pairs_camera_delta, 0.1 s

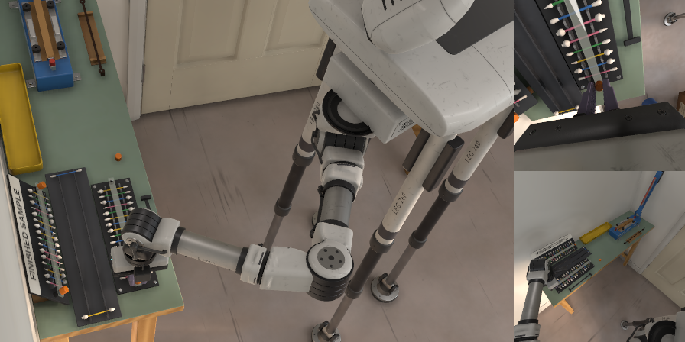R -255 231 1734, -16 53 83, 96 -11 26, 14. Camera 2441, 15 -54 -83

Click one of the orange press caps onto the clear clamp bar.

position x=+0 y=-2 z=-2 rotation rx=+0.0 ry=-0.1 rz=+0.0 grip=-14
